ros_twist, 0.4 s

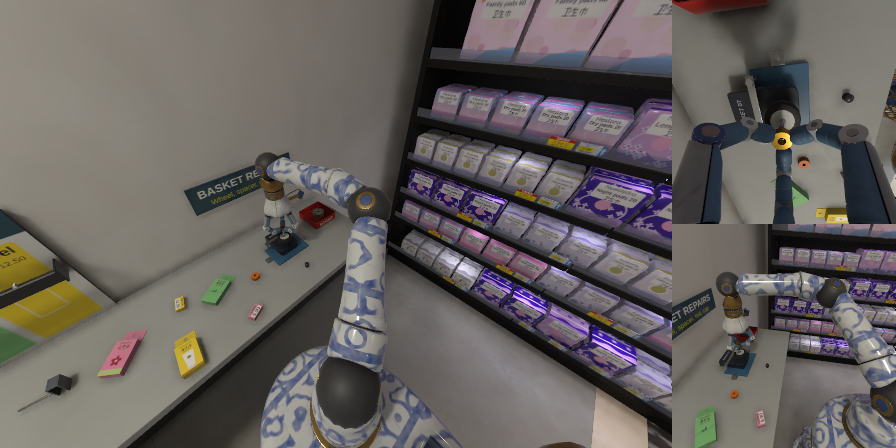R 551 -192 103, 1 -1 -100, -81 59 -1, 16, tips 0 -19 132, 13 8 131, -13 7 131. Base. Camera 0 91 651, 53 -53 -66, -71 -71 0

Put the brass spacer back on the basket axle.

twist: {linear: {x: 0.001, y: 0.000, z: -0.023}, angular: {x: 0.00, y: 0.00, z: 0.00}}
gripper: {position: 0.001}
thumb: {thumb_x: 0.000, thumb_y: 0.000, thumb_z: 0.000}
index: {index_x: 0.000, index_y: 0.000, index_z: 0.000}
middle: {middle_x: 0.000, middle_y: 0.000, middle_z: 0.000}
cmd_vel: {linear: {x: 0.000, y: 0.000}, angular: {z: 0.000}}
